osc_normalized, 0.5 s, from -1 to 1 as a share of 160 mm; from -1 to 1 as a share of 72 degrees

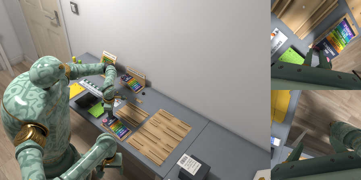R 453 -304 159, 0 -1 -100, -100 -1 0, 88. L 398 126 64, 0 0 -100, -7 -100 0, 21. Base. Camera 580 -792 1096, -2 74 -67, 100 3 0

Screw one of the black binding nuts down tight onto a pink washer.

[0.000, 0.000, 0.000, 0.000, 0.000, 0.000, -0.59, 0.003, -0.001, -0.003, 0.001, -0.001, -0.767, 0.79, 0.000, 0.000, 0.000]
